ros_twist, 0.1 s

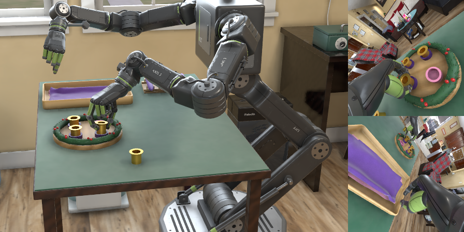R 622 -177 100, 25 1 -97, -1 100 0, 5, tips 15 32 124, 16 61 125, 6 44 74, -10 40 66, -22 39 60. L 488 263 47, 10 16 -98, -96 -24 -14, 20, tips 15 -30 123, 24 -65 125, 5 -65 125, -10 -43 56, -22 -42 51. Base. Camera 594 1853 720, -19 -91 -38, -98 20 1

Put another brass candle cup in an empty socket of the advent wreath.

right_twist: {linear: {x: 0.000, y: 0.000, z: 0.000}, angular: {x: 0.00, y: 0.00, z: 0.00}}
right_gripper: {position: 0.005}
right_thumb: {thumb_x: 0.000, thumb_y: 0.000, thumb_z: 0.000}
right_index: {index_x: 0.000, index_y: 0.000, index_z: 0.000}
right_middle: {middle_x: 0.000, middle_y: 0.000, middle_z: 0.000}
right_ring: {ring_x: 0.000, ring_y: 0.000, ring_z: 0.000}
right_little: {little_x: 0.000, little_y: 0.000, little_z: 0.000}
left_twist: {linear: {x: -0.004, y: -0.011, z: -0.012}, angular: {x: 0.00, y: 0.00, z: 0.00}}
left_gripper: {position: 0.005}
left_thumb: {thumb_x: 0.000, thumb_y: 0.000, thumb_z: 0.000}
left_index: {index_x: 0.000, index_y: 0.000, index_z: 0.000}
left_middle: {middle_x: 0.000, middle_y: 0.000, middle_z: 0.000}
left_ring: {ring_x: 0.000, ring_y: 0.000, ring_z: 0.000}
left_little: {little_x: 0.000, little_y: 0.000, little_z: 0.000}
cmd_vel: {linear: {x: 0.000, y: 0.000}, angular: {z: 0.00}}
